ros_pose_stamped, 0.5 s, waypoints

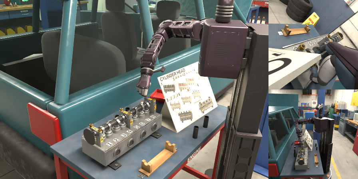R 362 -50 969, -1 0 -100, 11 99 0, 3, tips 7 28 90, 17 51 92, 5 37 53, -8 33 48, -18 33 43. Base. Camera 213 1143 1559, 16 -90 -41, -98 -18 2
pose: {position: {x: 0.3617, y: -0.0498, z: 0.9687}, orientation: {x: -0.055, y: -0.998, z: 0.001, w: 0.004}}
gripper: {position: 0.0027}
thumb: {thumb_x: 0.0070, thumb_y: 0.0284, thumb_z: 0.0903}
index: {index_x: 0.0169, index_y: 0.0507, index_z: 0.0923}
middle: {middle_x: 0.0053, middle_y: 0.0367, middle_z: 0.0529}
ring: {ring_x: -0.0078, ring_y: 0.0331, ring_z: 0.0484}
little: {little_x: -0.0181, little_y: 0.0329, little_z: 0.0434}
base: {forward: 0.0000, left: 0.0000, turn_left: 0.000}

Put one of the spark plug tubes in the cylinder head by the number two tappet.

pose: {position: {x: 0.3614, y: -0.0493, z: 0.9982}, orientation: {x: -0.056, y: -0.998, z: 0.002, w: 0.003}}
gripper: {position: 0.0098}
thumb: {thumb_x: 0.0137, thumb_y: 0.0236, thumb_z: 0.0902}
index: {index_x: 0.0145, index_y: 0.0554, index_z: 0.0913}
middle: {middle_x: 0.0053, middle_y: 0.0364, middle_z: 0.0609}
ring: {ring_x: -0.0088, ring_y: 0.0340, ring_z: 0.0539}
little: {little_x: -0.0182, little_y: 0.0333, little_z: 0.0480}
base: {forward: 0.0001, left: 0.0001, turn_left: 0.000}
